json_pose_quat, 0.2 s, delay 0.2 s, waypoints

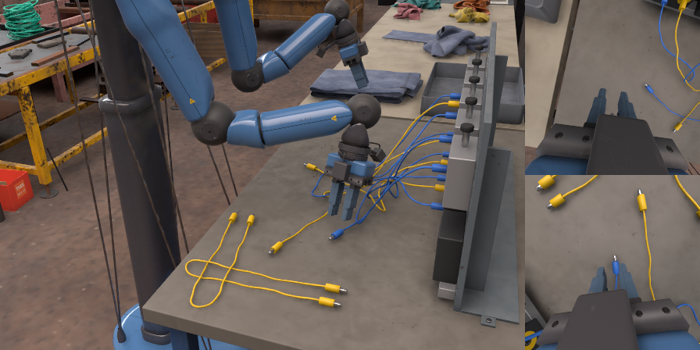R 494 -148 66, -11 -31 -94, -95 32 0, 24. L 409 440 172, 38 3 -93, 8 -100 0, 24. Base. Camera 732 -1136 681, -35 82 -46, 93 37 -4
{"right": {"position": [0.494, -0.148, 0.066], "rotation": [0.137, 0.575, -0.801, 0.097], "gripper": 0.024}, "left": {"position": [0.409, 0.440, 0.172], "rotation": [0.010, -0.980, -0.041, -0.192], "gripper": 0.024}, "base": [0.000, 0.000, 0.000]}

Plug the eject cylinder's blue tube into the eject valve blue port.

{"right": {"position": [0.500, -0.147, 0.061], "rotation": [0.165, 0.557, -0.806, 0.116]}, "left": {"position": [0.409, 0.441, 0.172]}, "base": [0.001, 0.000, 0.000]}
